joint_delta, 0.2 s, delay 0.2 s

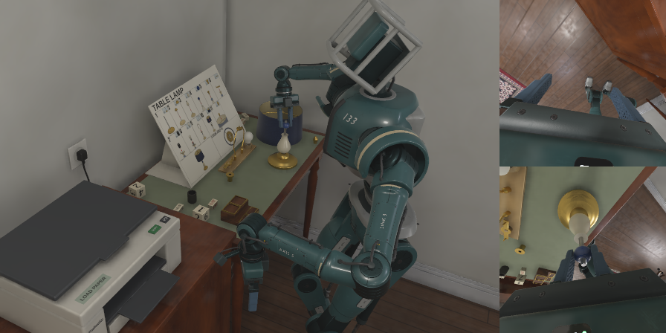R joints 105 123 -114 95 95 -91 52, 149 -581 905, -7 30 -95, -98 -20 1, 31. L joints 43 58 -53 107 66 -92 41, 418 302 880, 0 1 -100, 0 -100 -1, 110. Torso joints 433. Base. Camera 586 1262 1885, -13 -83 -54, -99 13 4

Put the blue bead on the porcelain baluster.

R519488428473494556484497 L500500500500500499500500 B500500500
